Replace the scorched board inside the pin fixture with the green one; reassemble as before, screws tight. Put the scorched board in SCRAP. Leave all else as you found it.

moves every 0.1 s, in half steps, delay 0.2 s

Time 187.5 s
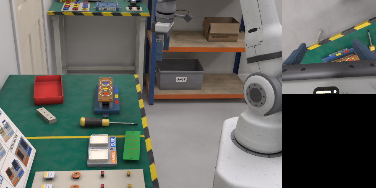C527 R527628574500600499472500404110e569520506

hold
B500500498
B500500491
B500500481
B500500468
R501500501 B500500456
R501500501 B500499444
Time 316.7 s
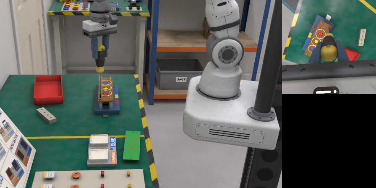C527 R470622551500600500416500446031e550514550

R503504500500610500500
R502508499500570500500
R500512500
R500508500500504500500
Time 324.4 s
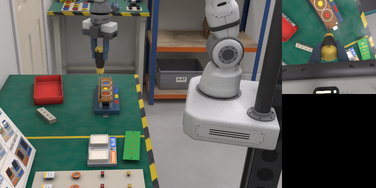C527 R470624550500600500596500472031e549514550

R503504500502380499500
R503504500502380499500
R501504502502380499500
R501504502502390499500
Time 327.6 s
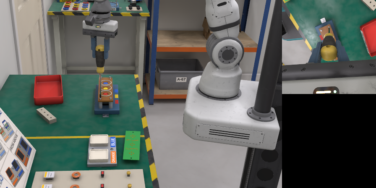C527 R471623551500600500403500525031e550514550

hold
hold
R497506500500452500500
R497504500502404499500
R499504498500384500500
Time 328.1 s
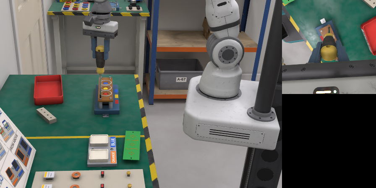C527 R471623551500600500403500524031e550514550

R499504498501382502500
R499504498500380500500
R499504498500380500500
R499504498500382500500
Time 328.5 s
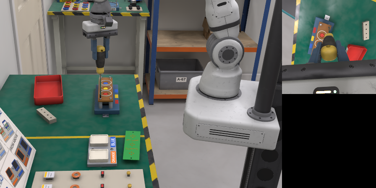C527 R471623551500600500417500444031e549514550

R500504497500382500500
R500504497500380500500
R500504497500380500500
R500504497500380500500
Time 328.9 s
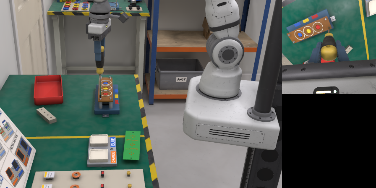C527 R470623551500600500488500401031e549514550

R500504497500380500500
R502504499500382500500
R502504499500382500500
R502504499500380500500
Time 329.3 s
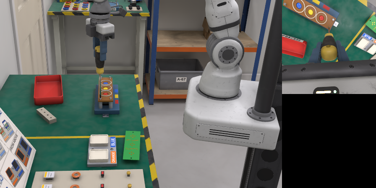C527 R470623550500600500568500427031e549514550

R502504499502380499500
R502504499502382499500
R503504500502382499500
R503504500500380500500
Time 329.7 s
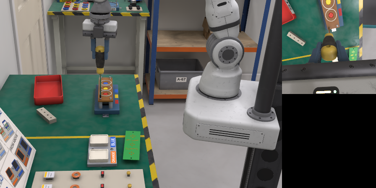C527 R471623550500600500600500503031e550514550

R501504502502380499500
R501504502502382499500
R501502502502390499500
R501496502500428500500
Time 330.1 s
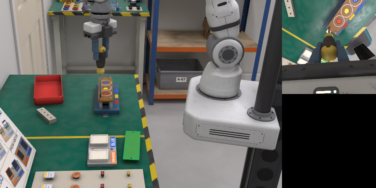C527 R471623550500600500563500578031e550514550

R501490502500478500500
R500488500500542500500
R500492500499590498500
R499498498499612498500
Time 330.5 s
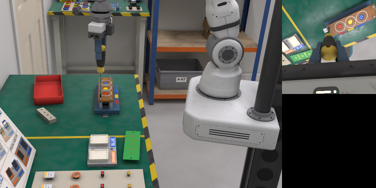C527 R471622551500600500531500595031e551514550

R499500498500616500500
R500498497500616500500
R502498499500616500500
R498500501500618500500
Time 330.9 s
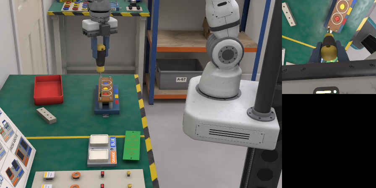C527 R471622550500600500590500543031e550514550

R497500500498618501500
R497500500498616501500
R500498500499616498500
R500500500499616498500
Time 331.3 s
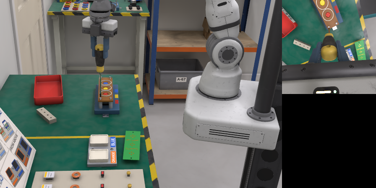C527 R470622550500600500591500459031e550514550

R498500501500616500500
R500500503500616500500
R501498502498618501500
R500500500498618501500
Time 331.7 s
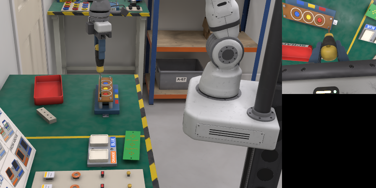C527 R470622550500600500530500404031e550514550

R500500500500616500500
R501500502499616498500
R501498502498616501500
R501498502498618501500
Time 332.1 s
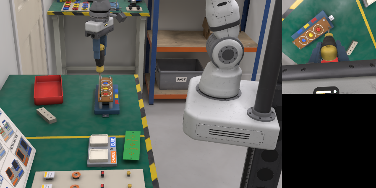C527 R470622550500600500447500415031e550514550

R501500502500618500500
R500502500500616500500
R500504500500608500500
R503508500498568501500
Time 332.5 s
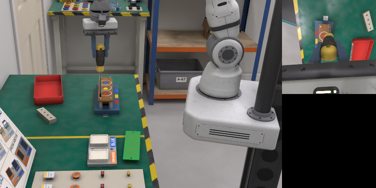C527 R470622551500600500401500486031e550514550

R501512502498526501500
R500508500
hold
hold
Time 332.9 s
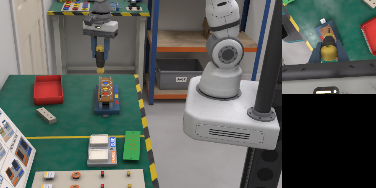C527 R471623551500600500404500527031e550514550

R499506498500450500500
R499506498500400500500
R499504498500380500500
R499504498500378500500
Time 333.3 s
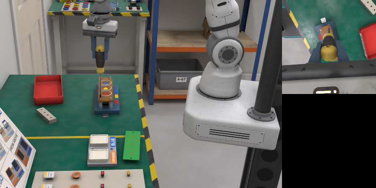C527 R471623551500600500400500504031e550514550

R499504498500376500500
R499504498500376500500
R500504497500376500500
R500504497500376500500
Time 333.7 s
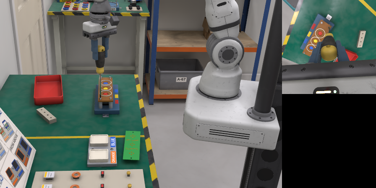C527 R470623551500600500434500425031e549514550

R500504497500376500500
R500504497500376500500
R500504497500376500500
R502504499500378500500
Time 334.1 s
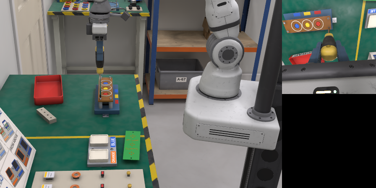C527 R470623551500600500517500401031e549514550

R502504499502378499500
R502504499502376499500
R502504499502376499500
R503504500502376499500
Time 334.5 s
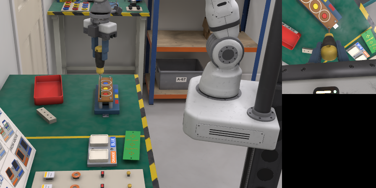C527 R470623550500600500587500451031e550514550

R503504500502378499500
R503502500502386499500
R501496502502424499500
R501490502499466498500
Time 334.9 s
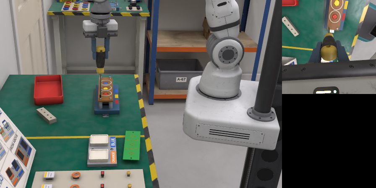C527 R471623550500600500593500537031e550514550

hold
hold
hold
R500496500
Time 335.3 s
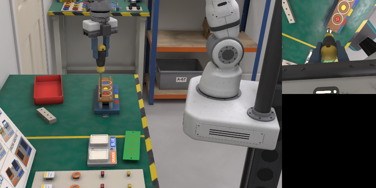C527 R471622550500600500581500558031e550514550

R502490499501502502500
R502468499503508500500
R504450495504518502500
R506464485512544506500
R512492479520572507500
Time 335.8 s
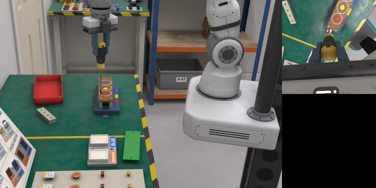C527 R471618550500600501584500555031e552513550

R512512473525586506500
R515516474525588504500
R518518474524588499500
R520516473524588495500
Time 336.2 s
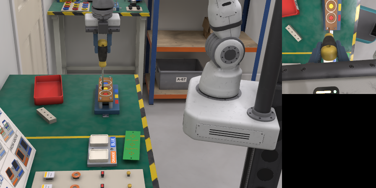C527 R473616545500599517600499506031e555512547

R520518470522588489500
R522518469520588487500
R525516466520588483500
R525516464517588480500
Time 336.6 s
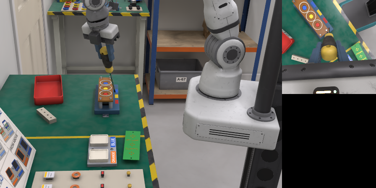C527 R478620539520594528583499445031e546515542

R523522463513588478500
R519530461509584476500
R509554468506564475500
R497576480504542475500
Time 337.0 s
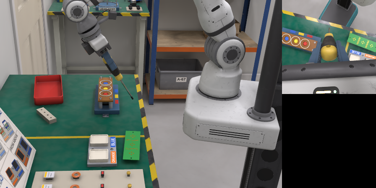C527 R483624532549585517533500406031e532522539

R490584490503522480500
R490576497502508486500
R492558499
R487544500
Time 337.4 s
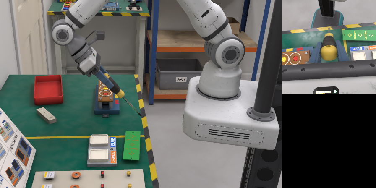C527 R482640528566575504506500400031e515533538

R474538499
R466538498
R458544497
R458550497
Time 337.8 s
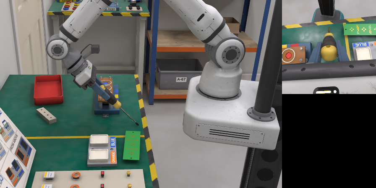C527 R478650527568574504506500400031e507541537

R463552497
R466554498
R472556499
R477554500
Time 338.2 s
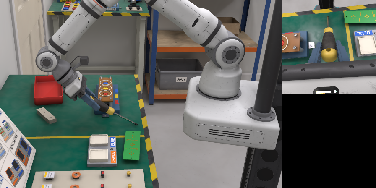C527 R470660527568573504506500400032e498551536

R484548499
R487542500500498503500
R490538500
R493534500
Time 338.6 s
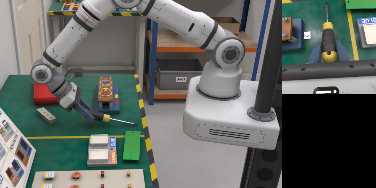C527 R466670527568573504506500400032e492560535

R496522501
hold
hold
hold
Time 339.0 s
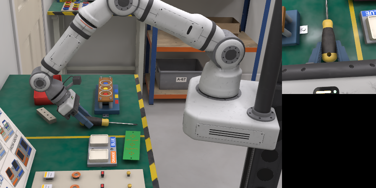C527 R465676527568573504506500400031e489566535

R500502500501500504535
hold
R500500500
hold
hold
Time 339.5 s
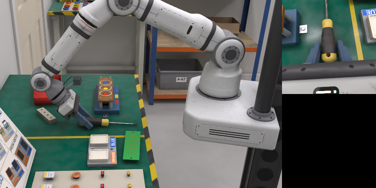C527 R465676527567574504506500400043e490566535

hold
R499484498
R497454500
R496426501498502501500
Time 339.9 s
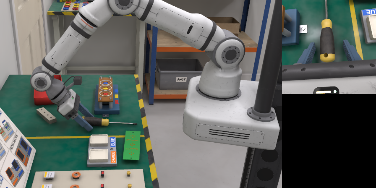C527 R465676527567574504506500400066e490565535

R498408507500508503500
R502422523500524510500
R510458547502550523500
R516486565506568531500
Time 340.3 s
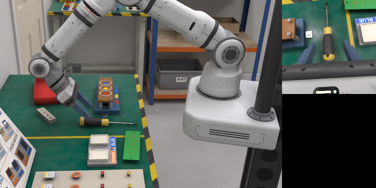C527 R464663527566575503504500400066e495556536

R517496572509574533500
R514498572514574532500
R513498575517572530500
R514498579522572526500
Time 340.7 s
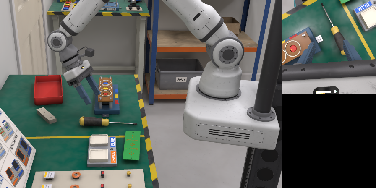C527 R467657539546587481461500408066e506540550

R515498581527574522500
R517496582530574520500
R518496584532572516500
R517496577530564510500
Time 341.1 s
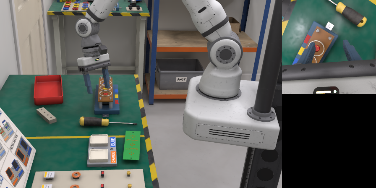C527 R469657556515597479418500442066e520529559

R514496562525552506500
R508498541517536502500
R504498519508516501500
hold
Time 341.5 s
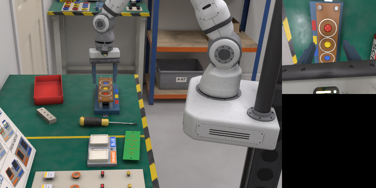C527 R473656572500600496401500486066e529523561

hold
hold
R500522500
R500544500
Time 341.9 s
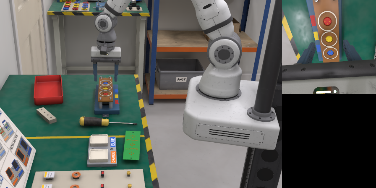C527 R474656574500600500400499493066e530523561

R498550501
R498540501
R500522500
hold
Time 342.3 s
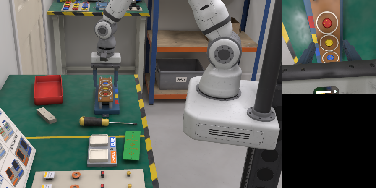C527 R474663574500600500400500493066e525526562

hold
hold
R500500500500500500493
hold
hold
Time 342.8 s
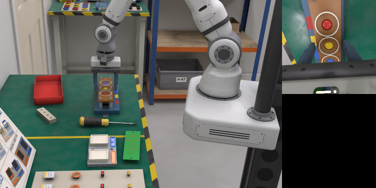C527 R474666574500600500400500493066e522528563

hold
R500500500500500500493
hold
R500500500500500500493
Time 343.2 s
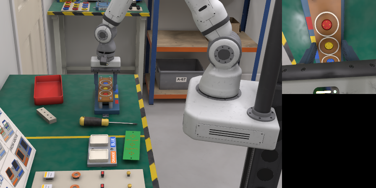C527 R474666574500600500400500493056e522528563

hold
R500494500
R502486499
R502484499
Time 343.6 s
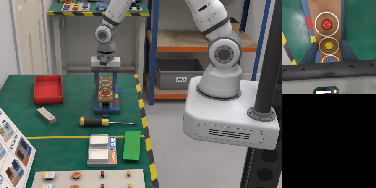C527 R474666574500600500400500493055e522528563

hold
hold
hold
hold
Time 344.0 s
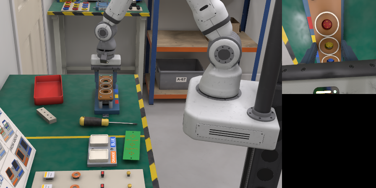C527 R474664574500600500400500493055e524527562

R500474503500498500500
R496454511500490500500
R486462538502460499500
R472486566502428499500
R462500583500414500500
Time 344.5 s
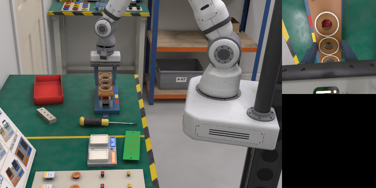C527 R473659575500600500401500490055e527524562

R463500587500410500500
R466498585503408500500
R465500583503408500500
R463500585503408500500
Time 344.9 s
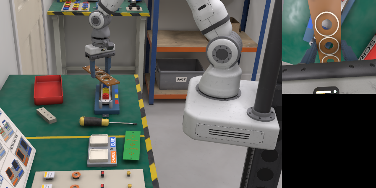C527 R466657591500600499423500437055e524528570

R465502583500410500500
R470524570500424500500
R477550552501442502500
R489570528503466500500
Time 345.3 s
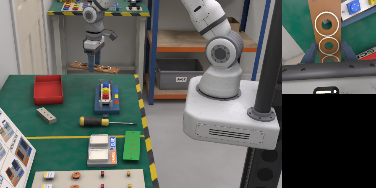C527 R459658609500600499479500402055e520534579

R497578510
R500568500
R499550498
R500526500
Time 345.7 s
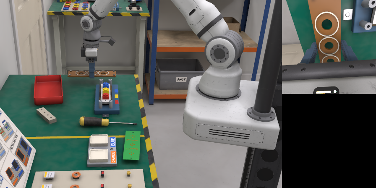C527 R456671616500600500507500400055e512544586

hold
hold
hold
R500500500500500500510
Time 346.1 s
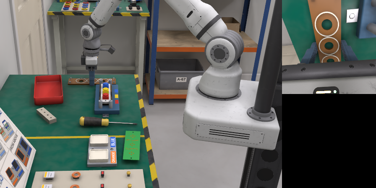C527 R456678616500600500507500400055e509548587

R500500500500500500508
hold
hold
R500490500
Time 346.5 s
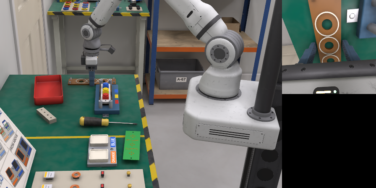C527 R456678616500600500507500400065e509548587

R502460499
R502430496500502500500
R506412485500512500500
R512416466500528500500
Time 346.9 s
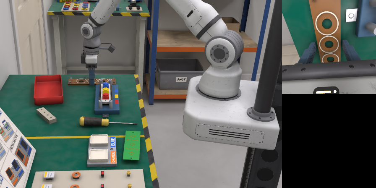C527 R456675616500600500507500400063e511546586

R524448435500554500500
R532480409498576501500
R535498397498586501500
R537498395500588500500
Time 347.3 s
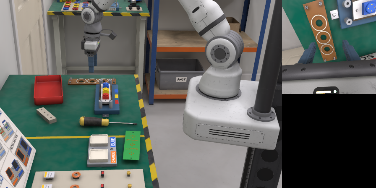C527 R458659609500600500485500401063e519535579

R537498395499588498500
R537500395497588500500
R536500398498588501500
R534500402498584501500
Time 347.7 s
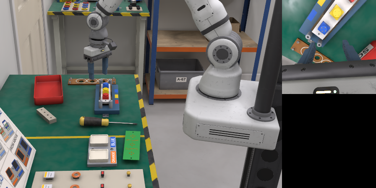C527 R466658587500600501429501430063e523528567

R529498418497570500500
R521500442497552500500
R510500470500528500500
R503500490500508500500
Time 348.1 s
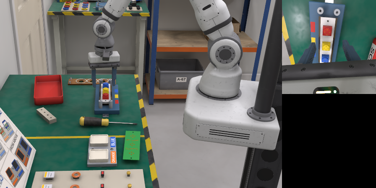C527 R473658566500600501402500481063e528524557

hold
hold
hold
R500520500500500500493
